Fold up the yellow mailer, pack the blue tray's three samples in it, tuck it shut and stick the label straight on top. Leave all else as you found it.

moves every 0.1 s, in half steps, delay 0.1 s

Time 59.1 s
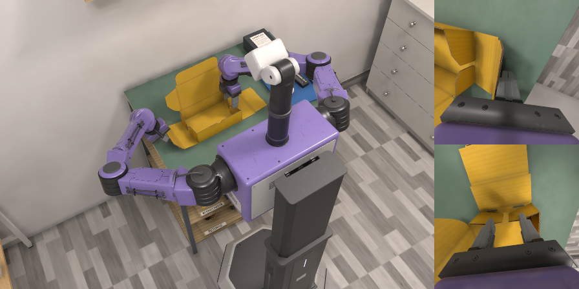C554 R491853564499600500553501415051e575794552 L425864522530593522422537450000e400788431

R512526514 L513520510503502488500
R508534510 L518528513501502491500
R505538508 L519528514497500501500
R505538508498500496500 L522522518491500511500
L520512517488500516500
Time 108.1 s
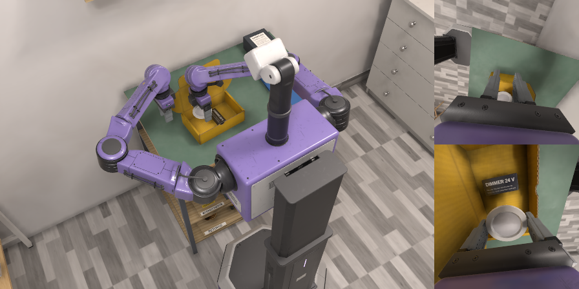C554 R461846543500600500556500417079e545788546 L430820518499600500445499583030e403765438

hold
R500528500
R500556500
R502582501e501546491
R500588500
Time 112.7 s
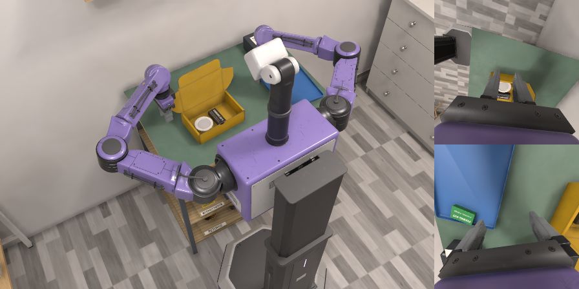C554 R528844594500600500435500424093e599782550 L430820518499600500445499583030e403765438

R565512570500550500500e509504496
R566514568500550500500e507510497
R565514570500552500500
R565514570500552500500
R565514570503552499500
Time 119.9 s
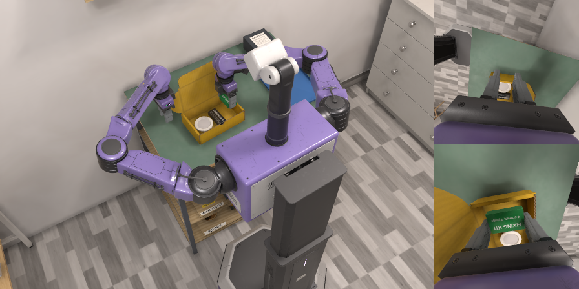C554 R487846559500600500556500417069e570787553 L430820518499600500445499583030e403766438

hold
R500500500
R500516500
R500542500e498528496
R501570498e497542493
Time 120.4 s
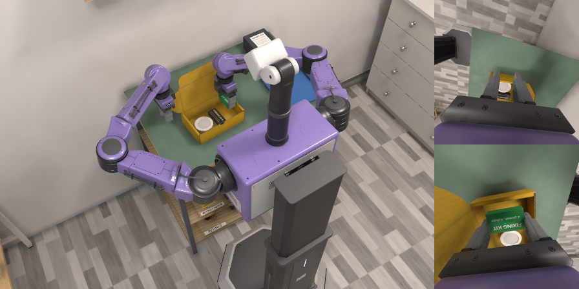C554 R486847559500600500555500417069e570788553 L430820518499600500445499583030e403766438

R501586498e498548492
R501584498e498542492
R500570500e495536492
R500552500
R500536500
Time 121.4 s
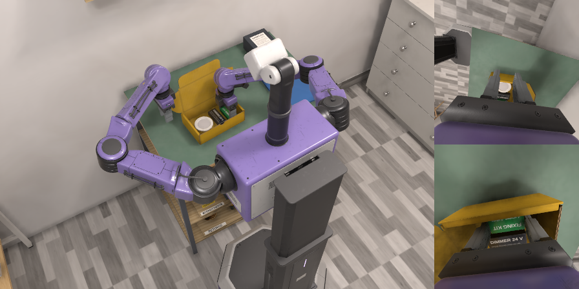C554 R486867559500600500555500417077e569798551 L430820518499600500445499583030e403766438

hold
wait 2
R500456500 L497496512
R500414500e508460510 L494494525
R500376500e509442512 L491492534
R502364497e507436511 L492492537501500498500
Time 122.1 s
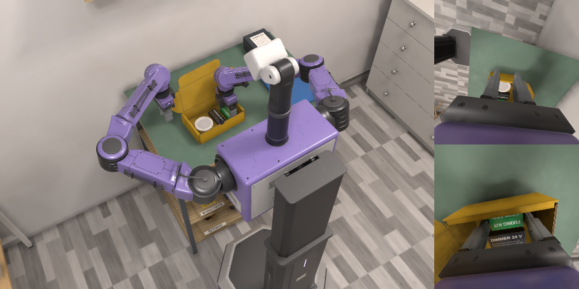C554 R486862559500600500555500417077e569795552 L429819519499600500445500583030e403765440

R503362495e504434509 L491490539505500491500
R504360493498500499463e500428507 L491490539509500485504
R498360492e495426504 L491490539512500477500e500510504
R494360491497500498500e488422500 L491492539514500473500e496524502
R489362491e481422496 L491492539514498473500
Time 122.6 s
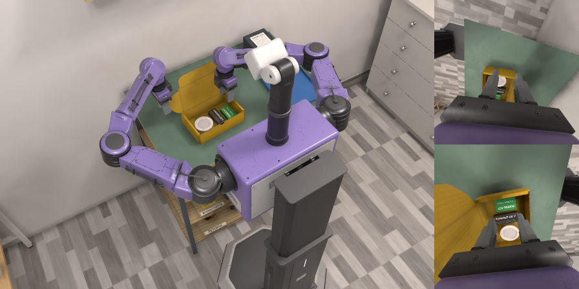C554 R487835558500600500555500417040e571782554 L428818527506600503445500583034e404766443

R484362492498500496500e473418491 L491492539516498474500
R479364496e466422487 L491492539516498474500
R470368503498500496500e456422480 L492492540516500474500
R452390525e433440476 L492496540514500473500
R432416547497500498500e409456468 L494500541514500473500
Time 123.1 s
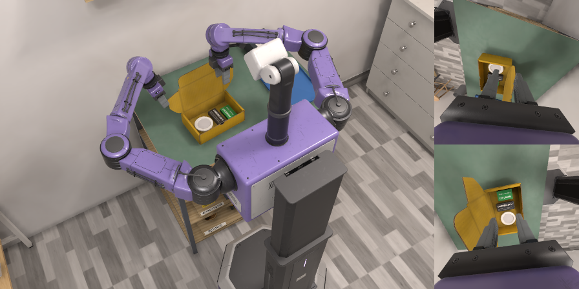C554 R484808557501600499555498417040e565767552 L426816535524596513444503583034e404771444

R414450572e384480460 L498508538514500473500
R408478582e371496450 L501514538516500474500
R430502565498500499500 L507524530511500481500
R459516541500500500500 L513528522
R484518518 L512522512
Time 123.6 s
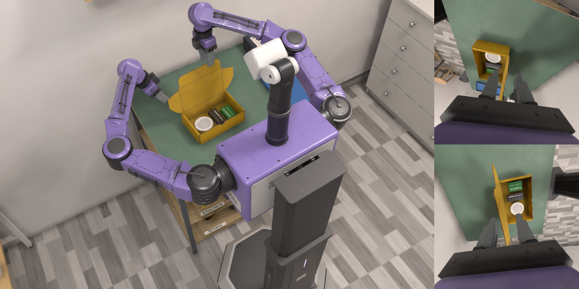C554 R467797569503600496555495417040e542762543 L425818543541588522445505584034e405777447

hold
hold
hold
hold
L500500500
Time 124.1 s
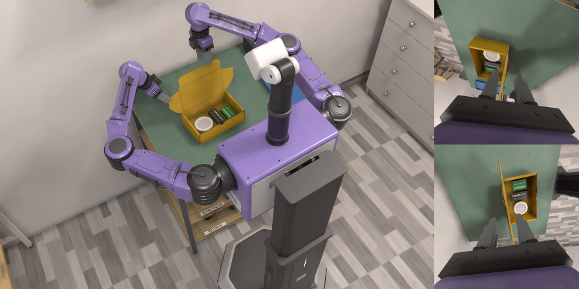C554 R467799571503600496555495417040e541763543 L427820544542588523445505584034e405778448

hold
hold
L504498500
L503498502
hold
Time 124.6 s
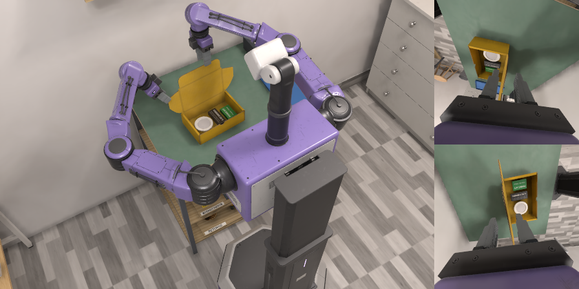C554 R466799571503600496555496417040e541763543 L427820544542588523445505583034e405778448

hold
hold
hold
R502526497503500502500 L508520502500498500500
R503550495507500504500 L515538507
R505564496509500505500 L520548510
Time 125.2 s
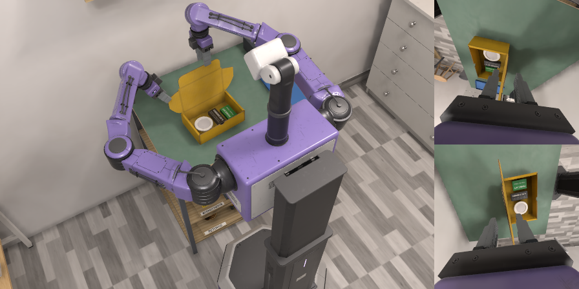C554 R466801571502600497555496417040e543764544 L428821544542588523445505583034e405778448

R503558499e524532519 L519542511500498500500
R503538499e512524512 L512528507
hold
hold
R498500499500500500460 L501500498500500500466
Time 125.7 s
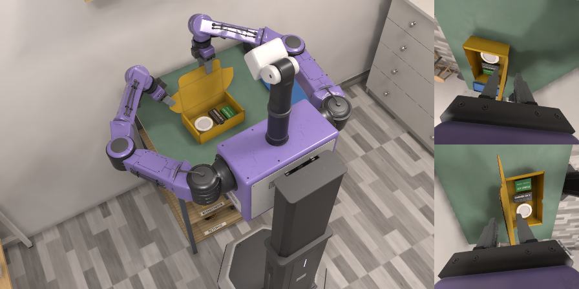C554 R467810570500600500555500417040e546768546 L430828546541588523444505583034e406780449

hold
hold
L500500500
R501500498502500501500
R505500496512500507500
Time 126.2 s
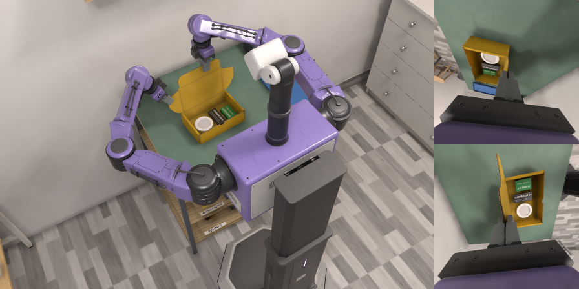C554 R467810570500600500555500417006e546768546 L430828546541588523444504583002e406780449

R507500492525500517500
R508502491535500523500
R509502489540498527500e575514527
R509504489542498528500
R509506489542498528500
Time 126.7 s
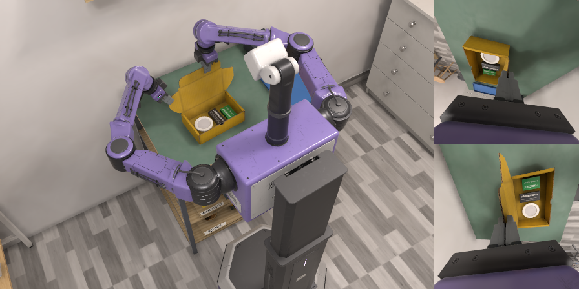C554 R468810569490598516553519418006e555769550 L431828546541588523444504583002e405780449

R508508491542498528500 L497500501497498498500
R508510491542498528500e554518512
R507510492542498528500e550520509 L496500502
R507512492540498527500e543522507
R507514492541500525500e536524506 L498500503495498497500
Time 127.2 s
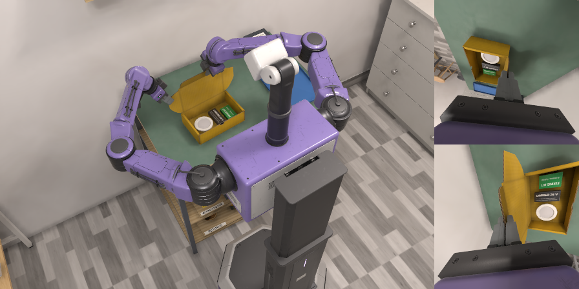C554 R469810567470584546546555430006e569772553 L430828546541588523444504583002e406780449

R506514494541500525500e530526504
R506516494543500526500e524530503
R505516496543500526500 L497500501497500498500
R504518498543500526500 L497500501497500498500
R503518499543500526500 L496500502495500497500
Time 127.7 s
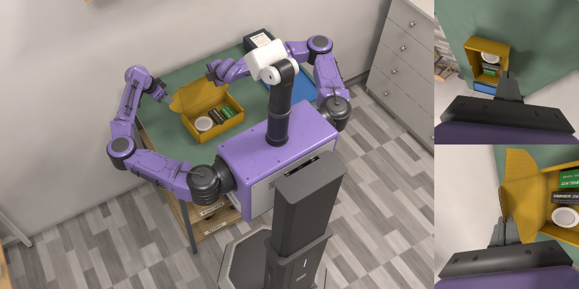C554 R470812566458563565535577447006e573776554 L430828546542588522444506583002e406780450

R502518501543500526500e510540499 Le502498508
R502520501543500526500e507546500 L498500503495500497500
R502520501542500528500
R502520501542500528500 L498500503495500497500
R501520503542500528500e488530497
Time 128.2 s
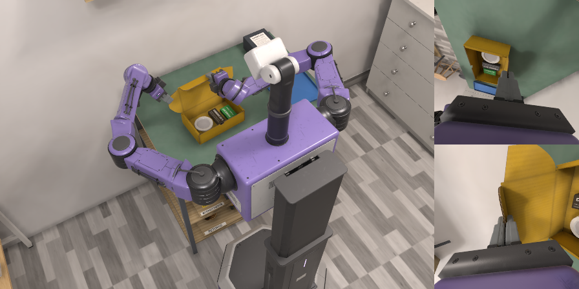C554 R470814565448534579519594472006e575784554 L430828546543588520444509582002e407781452

R500518504543500526500e476518497 L498500503495500497500
R499520506543500526500e462498498 L498500503
R499520506543500526500e441474497 L498500503495500497500
R498518508543500529500e424462494 L496500502495500497500
R497518510543500529500e416472489 L496502502495500497500
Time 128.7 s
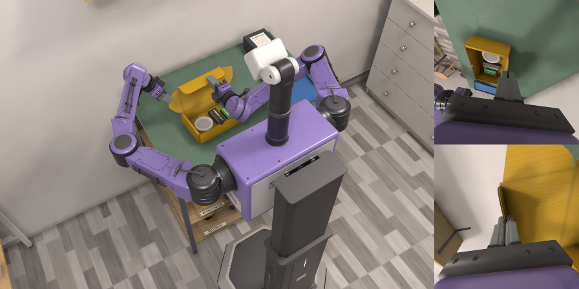C554 R470818566445497584498600503006e567785553 L429828547545588518444512582002e408781454

R495516511543500529500e414486483 L496502502495500497500
R497514510539500524500e429502483 L496502502495500497500
R501506503517500510500e447476487 L500500500497500501500
R505496496491500492500e467432489 L502500497501500503500
R508488491470500480500e481390489 L504500493506500506500
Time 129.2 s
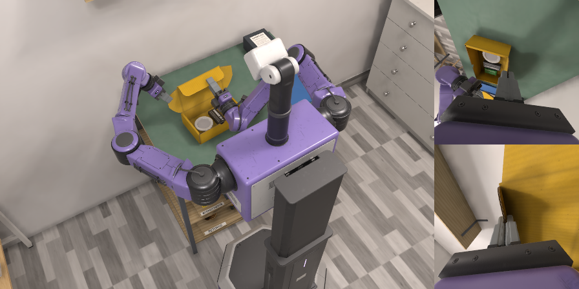C554 R469820567448469580483595525006e554780550 L429828548546587516445514582002e409781455

R510484487460500473500e490366482 L505500491508500507500
R510486487457500471500e502372478 L505500491508500507500
R509486489456502469500e516384477 L505500491508500507500
R508486491455502470500e530402481 L505500491508500507500
R508486491455502470500e541416483 L505500491508500507500
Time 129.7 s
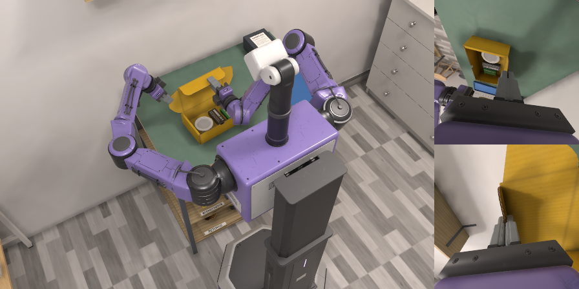C554 R471818564445501583501600499006e555757547 L430828546542588521444507583002e406781450

R508484491457500471500 L505500491509500508500
R507486492455500470500 L505500491509500508500
R507488492455500470500 L505500491510500506500
R506490494458500472500 L504500493509502505500
R502494497469500481500
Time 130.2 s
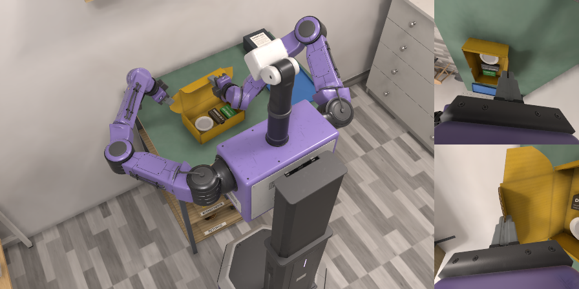C554 R472814562449537578521593469002e564743543 L431828544538588527443499582002e404781445

L501500498
hold
hold
hold
hold
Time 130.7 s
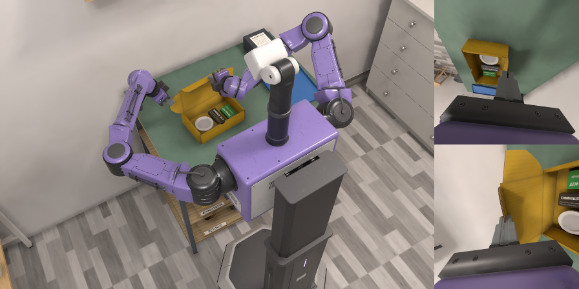C554 R472813562452548574527588461002e566741542 L432828544537588528444497583002e404781445

hold
L497500501
L497502501
hold
hold
R500504500497500501528 L497502501500498500500
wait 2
R499500502
R511488486
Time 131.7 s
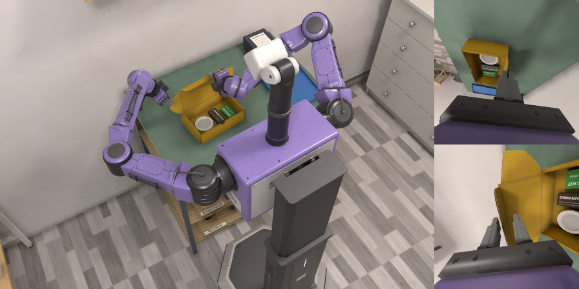C554 R472814562452548573527587460030e566741542 L431828544538588528444497583002e404781445

R530468455e523476488
R550456448492498498504e558470486
R564460468478494494500e600482493
R569472502463492492500e634502499
R571480526454488491500e648522498
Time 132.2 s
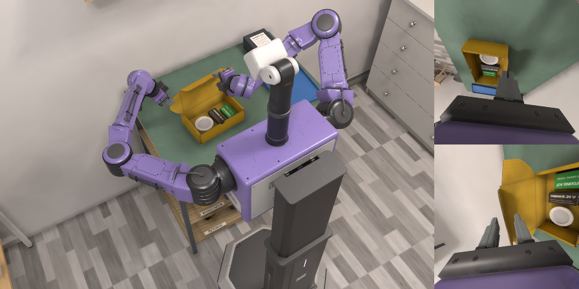C554 R481807556452556568530583453034e579737541 L431828544537588529444497583002e404781445

R569486537451488492500e643534495
R567488540451486492500e627542491
R563492543451486492500e606548491
R560496548451486492500e586550493
R553502555451486492500e561550500
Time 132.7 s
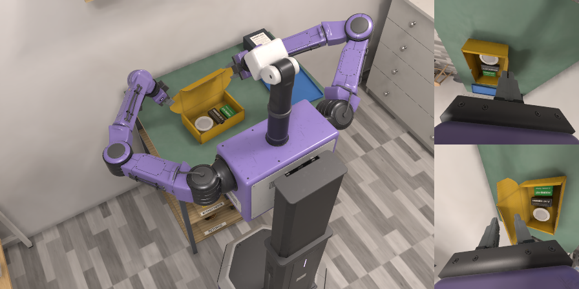C554 R495805564451577541539561431034e604745540 L431828544537588528444497583002e404781445

R544510562450486491500
R531518565450486491500
R515526568450486491500
R502532569451486492500
R491534569451486492500
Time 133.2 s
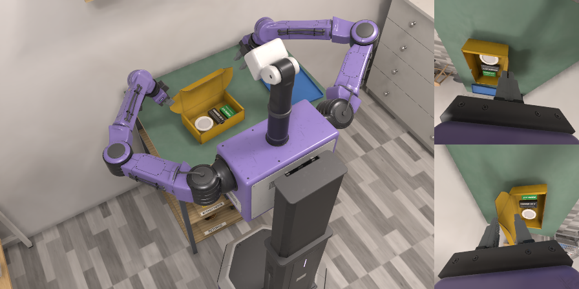C554 R501808575454588511548536420034e606752541 L431828544537588528444497583002e404781445

R485540563451486492500
R477548554451486492500
R476552537460488492500
R477550519474492496500
R482536506
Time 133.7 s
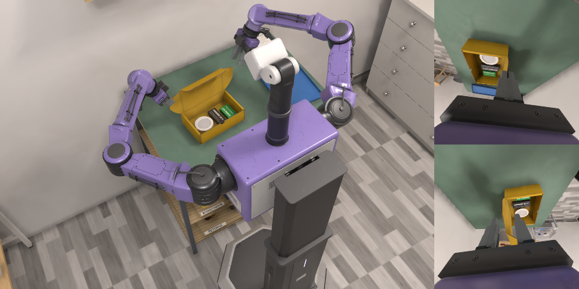C554 R498817586460589479557506418034e589757549 L431828544537588528444497583002e404781445

R488522500 L500502500502500501500
R496508500500502500500
hold
hold
hold
R487520499498500499500
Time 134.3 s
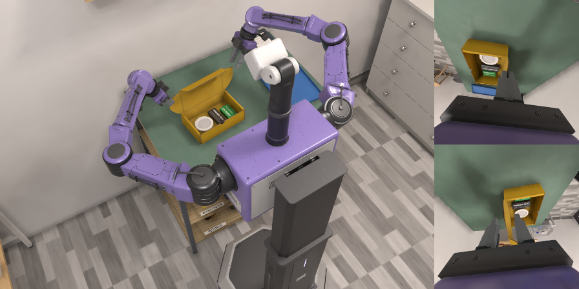C554 R496821587460588476557504418034e585760551 L431828544537588529444497583002e404781445

R475536499
R470548496497502498500
R475542494
R485528493
R495514497500500500500
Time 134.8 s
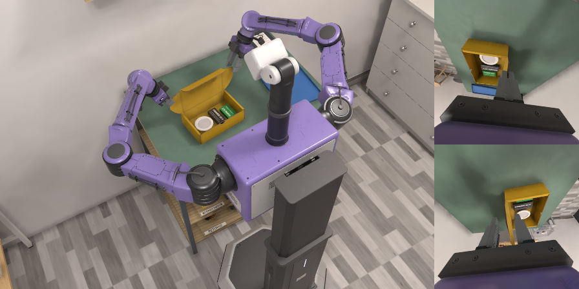C554 R492827586461588475557502418034e580762552 L431828544537588529444497583002e404781445

R498504499
R500500500500500500466e503508502
hold
hold
hold
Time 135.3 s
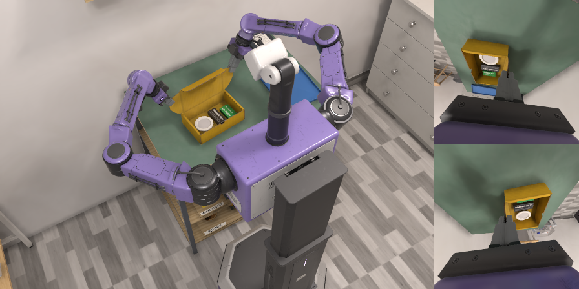C554 R491828586461588475557502418002e580763552 L431828544537588529444497583002e404781445

R500500500
Re502516504
Re509530505
Re512546507
Re512550507
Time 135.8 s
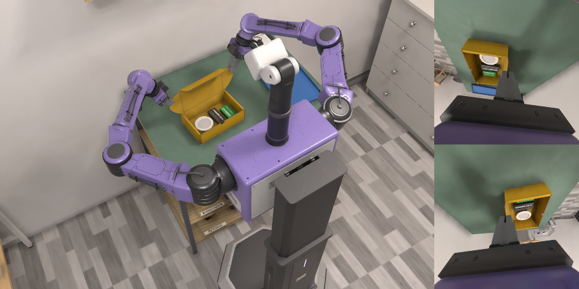C554 R491828586461589475557502418002e581765552 L431828544537588529444497583002e404781445

Re510552506
R501502498499506502500e517542503 L500502500500496500500
R504500493499522502500e531526500 L502502497500488500500
R506500487499536502500 L503502495498478499500
R508500484499546502500 L502502492499472497500
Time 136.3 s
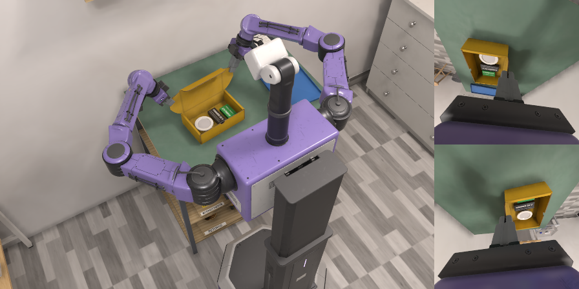C554 R492828585459588479550502413002e586774553 L432828544536588530440497580002e403780444

R506500483499550502500 L505502491499468497500
R504500481499550502500 L506502490499462497500
R504500481499550502500 L509502489499456497500
R502500480497550501500 L512502488498452499500e492488472
R502500480499550502500 L514502488498450499500e493490477
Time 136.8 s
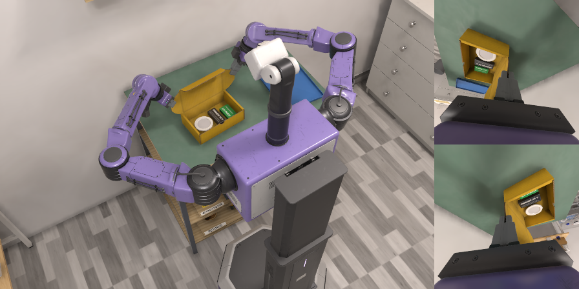C554 R493828582453588492521503402002e594771551 L433828542529588538423498564002e402779439

R502500480497552501500e524486491 L516502489498448499500
R500500481499552502500 L517502491498448499500
R500500481499552502500 L517502491500448500500
R498500480499550502500 L519502493498450499500
R495500481498550499500 L518502494498450499500
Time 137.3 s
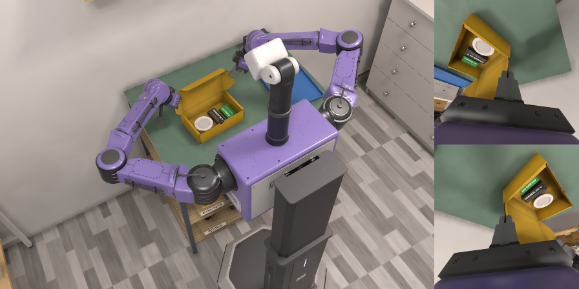C554 R493828578452587509486502401002e599768550 L436828540515587546406498534002e401776436

R494500482498550499500 L518502494498450499500
R493500481498552499500 L518502497498450499500
R493500481497550501500 L520502498498450499500
R491500483497552501500e473476502 L519502500498450499500e514482532
R490500485498550499500e466476503 L519502500498450499500e513484536
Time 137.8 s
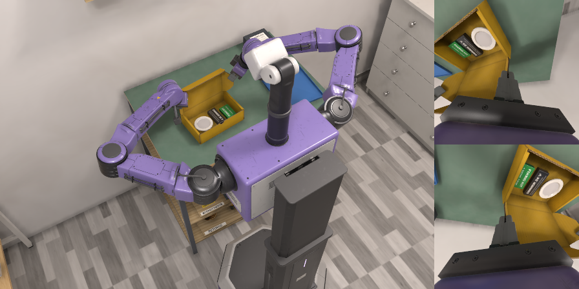C554 R492828574457587524453501412002e597763549 L440828539499587549400499500002e402772438

R489500484498552499500e460478504 L520502502498450499500
R488500486498550499500e454472503 L520502502499450497500
R488500486500552500500e448470501 L519502504501450498500
R487500487499550502500 L517502506501450498500
R486500489497552501500 L518502509500448500500
